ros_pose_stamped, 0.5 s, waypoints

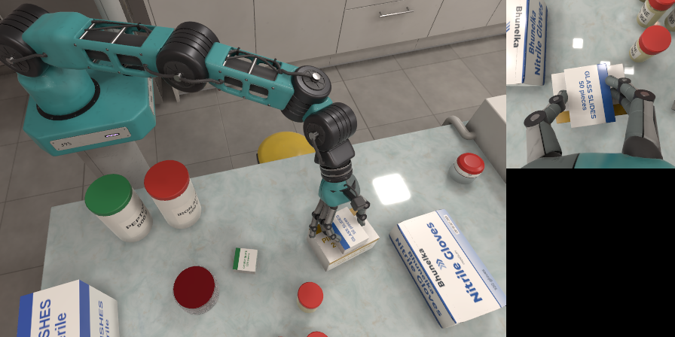R 511 581 93, 54 8 -84, 14 -99 0, 55, tips 0 -38 121, 19 27 122, 0 32 123, -19 66 122. Camera 753 363 764, -54 8 -84, 21 98 -5
pose: {position: {x: 0.5108, y: 0.5815, z: 0.0932}, orientation: {x: -0.956, y: -0.068, z: -0.284, w: 0.022}}
gripper: {position: 0.0552}
thumb: {thumb_x: 0.0000, thumb_y: -0.0377, thumb_z: 0.1214}
index: {index_x: 0.0193, index_y: 0.0266, index_z: 0.1221}
middle: {middle_x: 0.0000, middle_y: 0.0324, middle_z: 0.1235}
ring: {ring_x: -0.0193, ring_y: 0.0658, ring_z: 0.1218}

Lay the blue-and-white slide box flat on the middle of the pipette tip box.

pose: {position: {x: 0.5111, y: 0.5793, z: 0.1024}, orientation: {x: -0.957, y: -0.068, z: -0.283, w: 0.023}}
gripper: {position: 0.0651}
thumb: {thumb_x: 0.0000, thumb_y: -0.0444, thumb_z: 0.1214}
index: {index_x: 0.0193, index_y: 0.0338, index_z: 0.1230}
middle: {middle_x: 0.0000, middle_y: 0.0390, middle_z: 0.1235}
ring: {ring_x: -0.0193, ring_y: 0.0668, ring_z: 0.1208}
